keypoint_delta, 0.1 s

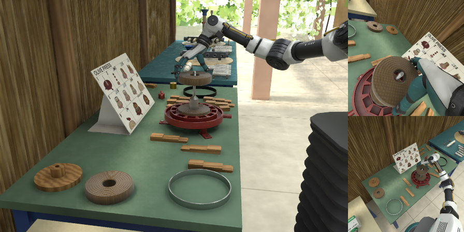R 81 340 1359, 3 99 -14, -94 -2 -35, 96, tips 16 -25 117, 22 122 114, 3 116 120, -12 112 119, -28 108 100. Base. Camera 560, 0 36 93, 100 0 0

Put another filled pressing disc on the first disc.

R501541500499499500499499501t498526508i497466510m502475504l500501499 B500500500
